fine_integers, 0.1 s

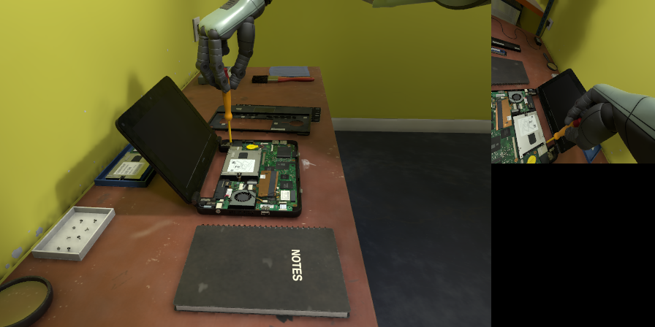R 377 508 168, -1 8 -100, -60 80 7, 3, tips 20 45 148, 31 66 150, 8 69 149, -14 52 67. Camera -289 379 359, 86 13 -49, 13 -99 -4
37653,50789,16769,-9937,29616,1158,347,1972,4496,14774,3068,6579,14972,803,6927,14936,-1354,5178,6736

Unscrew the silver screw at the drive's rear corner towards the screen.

37496,50657,16695,-6084,30505,1241,0,2058,5996,14273,2866,5905,14659,773,5797,14358,-1350,5143,6771
